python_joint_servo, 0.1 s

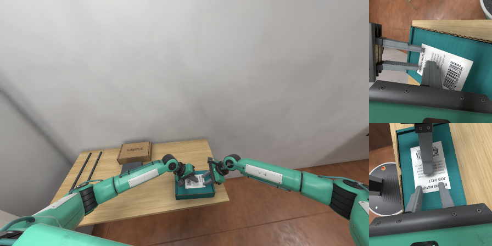R joints 59 34 -94 92 -86 46 -57, 512 -39 80, -13 58 -81, 97 22 1, 34. L joints 30 30 -59 97 68 -54 56, 503 10 79, 5 -68 -73, -20 71 -67, 0. Torso joints 794. Base. Head 10 39. Camera 138 16 796, 76 13 -63, 17 -99 0
right.servo_j([1.038, 0.602, -1.636, 1.604, -1.492, 0.801, -1.003])
right.gripper.move(0.034)
left.servo_j([0.530, 0.531, -1.029, 1.701, 1.189, -0.945, 0.985])
left.gripper.move(0.000)
torso.move(0.794)
base.move(0.000, 0.000, 0.000)
head.move(0.168, 0.681)

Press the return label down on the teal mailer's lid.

right.servo_j([1.036, 0.620, -1.632, 1.594, -1.479, 0.814, -1.027])
left.servo_j([0.529, 0.528, -1.032, 1.693, 1.185, -0.946, 0.984])
head.move(0.168, 0.683)
